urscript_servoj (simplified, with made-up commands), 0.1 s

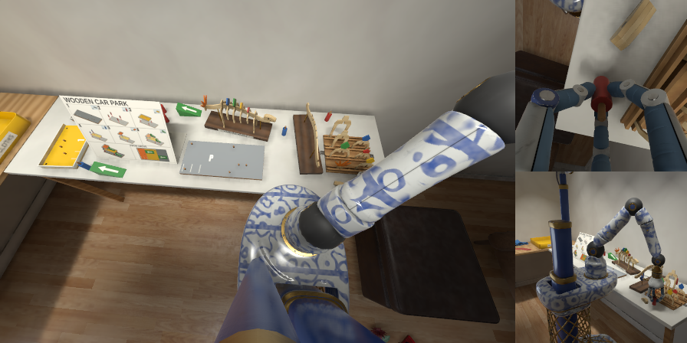R joints 51 34 -3 124 5 22 -47, 282 -301 62, 0 0 -100, 98 -18 0, 17, tips 0 -16 145, 14 9 146, -15 9 146. Torso joints 523. Base. Camera -1 155 783, 40 3 -92, 7 -100 0
servoj([0.8936, 0.6006, -0.0493, 2.1628, 0.0805, 0.3790, -0.8280])
rq_move(225)
set_thumb([0.000, -0.016, 0.145])
set_index([0.014, 0.009, 0.146])
set_middle([-0.015, 0.009, 0.146])
set_torso([0.523])
set_base([0.000, 0.000, 0.0000])

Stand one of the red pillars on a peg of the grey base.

servoj([0.8765, 0.4729, -0.0654, 2.1695, 0.0656, 0.5027, -0.8117])
rq_move(220)
set_thumb([0.000, 0.011, 0.128])
set_index([-0.019, -0.011, 0.118])
set_middle([0.019, -0.011, 0.118])
set_base([0.000, 0.000, 0.0001])
